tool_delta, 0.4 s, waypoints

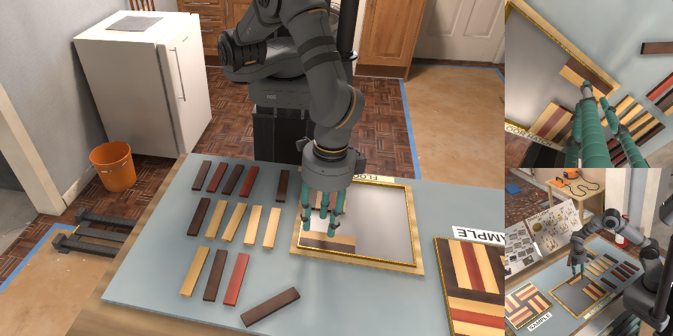R 129 605 533, 0 100 0, -36 0 -93, 47. Base. Camera 667, -2 64 77, 100 4 0

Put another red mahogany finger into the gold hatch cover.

R415454495500499561500 B500500500
